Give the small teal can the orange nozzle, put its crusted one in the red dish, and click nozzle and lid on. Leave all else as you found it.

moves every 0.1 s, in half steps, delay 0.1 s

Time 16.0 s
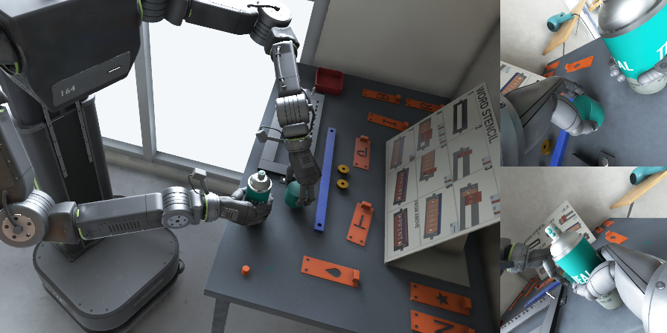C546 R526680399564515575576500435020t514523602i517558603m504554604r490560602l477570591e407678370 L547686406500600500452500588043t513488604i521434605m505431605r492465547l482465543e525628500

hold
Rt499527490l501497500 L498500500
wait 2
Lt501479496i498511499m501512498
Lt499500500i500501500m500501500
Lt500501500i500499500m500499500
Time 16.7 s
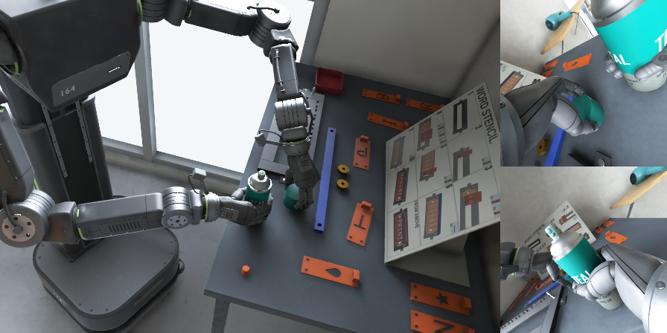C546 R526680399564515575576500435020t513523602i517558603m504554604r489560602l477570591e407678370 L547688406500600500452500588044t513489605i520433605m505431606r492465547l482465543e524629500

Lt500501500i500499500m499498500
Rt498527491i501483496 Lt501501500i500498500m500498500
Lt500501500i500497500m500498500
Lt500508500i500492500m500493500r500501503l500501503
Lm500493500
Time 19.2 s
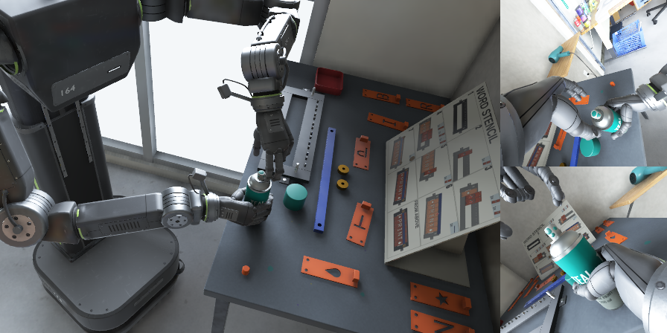C546 R526680399564515575576500435020t513522602i518557604m504553604r489560602l477569591e407677370 L523650394500600500462500593061t513498605i520425606m505424606r492466555l482467550e528614490

hold
L498500500
L498502500t500498500i500502500m501502500
L498514500t500492500i500507500m501508500
L496526502t500489500i500511500m500512500
Rr501494498l500497500 L496534502t500489500i500511500m500512500
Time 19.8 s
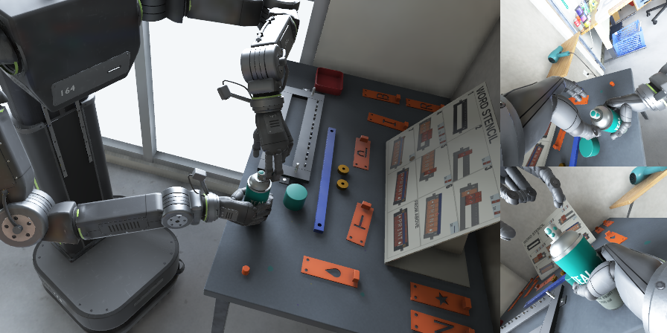C546 R526680399564515575576500435020t513522602i518557604m504553604r489560602l477569591e407677370 L523651394500600500462500593055t513495605i520427606m506427606r492466555l482467550e528615490

L496534502t500490500i500505500m500506500
L498524500t500497500i500505500m500505500
Lt500497500
Lt500497499i500503499m500504499
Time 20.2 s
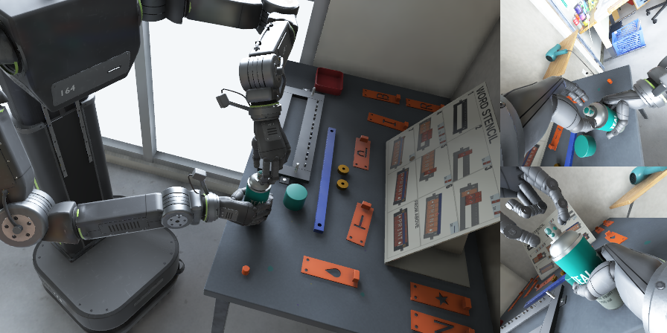C546 R526680399564515575576500435020t513522602i518557604m504553604r490559601l477569591e407677370 L522656394500600500462500593033t513483605i520438606m505438606r492466555l482467550e527618490

Lt501489498i500506499m500506498r500500498l500500498
Rt500527491l500496501 Lt500499500i500501500m500500499r500500501l500501500
Li500499501m500498501r500500501l500500501
Lt499499501i500503501m500503501l500500501
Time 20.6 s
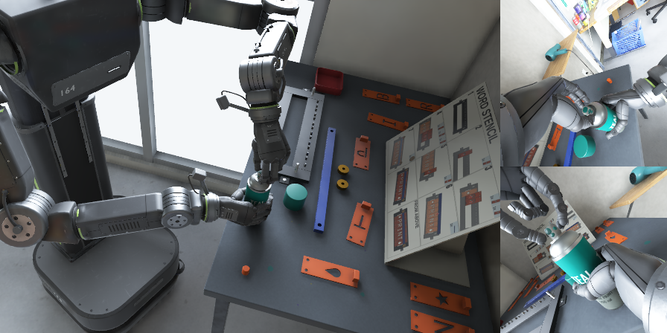C546 R526680399564515575576500435020t513522603i518557604m504553604r490559601l477569591e407677370 L522657394500600500462500593023t513478604i520442605m505442604r492466555l482468550e527618490

Rl499498500 Li500505500m500504500
Lt500495500i500507500m500506500
Lt500495500i500507500m500505500
Lt500495500i500506500m500505500
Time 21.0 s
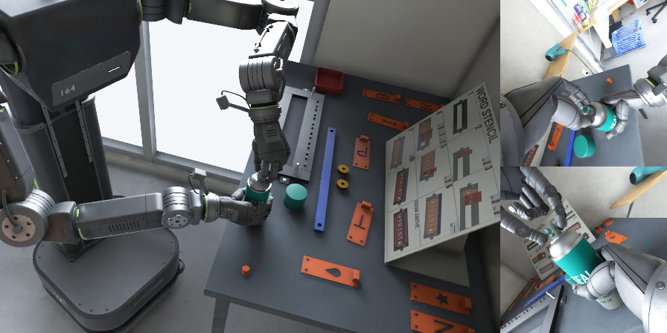C546 R526680399564515575576500435020t513522603i518557604m504553604r490559601l477569591e407677370 L522657394500600500462500593016t513475605i520448606m505446605r492466556l482467550e527618490

Rl500496500 Lt500495500i500507499m500505500
Lt500499499i500503499m500501499
Lt501491497i499506498m500504498r500500499l500500499
Lt502482493i498509496m499507496r500500497l501500498
Lt502477491i497511495m499510495
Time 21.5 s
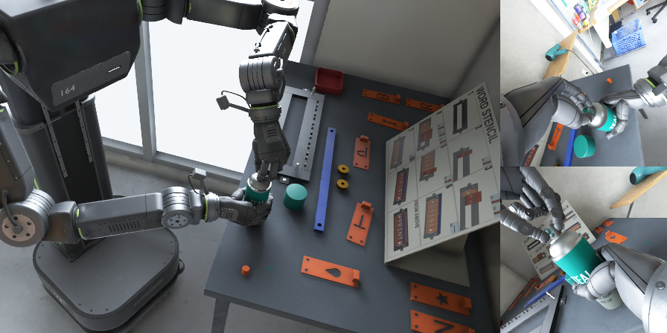C546 R526680399564515575576500435020t513522603i518557604m504553604r490559601l477569591e407677370 L522657394500600500462500592009t513472604i520452606m505450605r492466555l482467550e527618490

Lr500500498l501500498
Lm500510495r500500498l500500498
Lr500500498l500500498
Lr500500498l500500498
hold
Lr499500498l500499498
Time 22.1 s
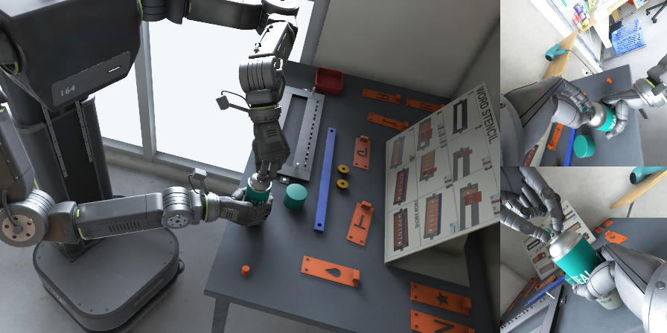C546 R527680399564515575576500435020t513522603i518557604m504553604r490559601l477569591e407677370 L522657394500600500462500593007t512471604i519453605m505450605r492466551l482467546e527618490

hold
Lr500500498l500499498
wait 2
L498496498r500499499l500499499
hold
Rt501527491m500497499r500494498l499496501
hold
Lr499499499
hold
L498494500
L498490500
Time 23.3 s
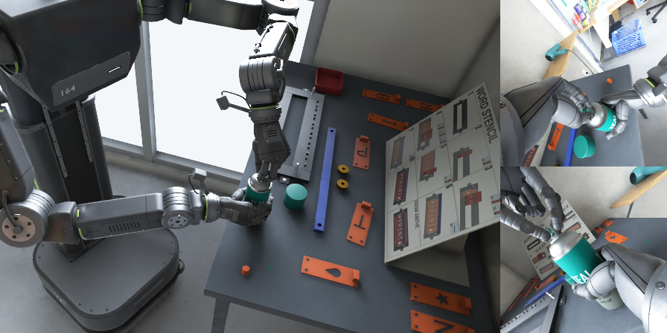C546 R527680399564516575576500435020t514522603i518557604m504553604r490559601l477569591e407677370 L522657394500600500462500592007t512471604i519453605m505450605r491464547l482465543e527618490

L498486500
L498480500
L498470500e502480500
L500460506
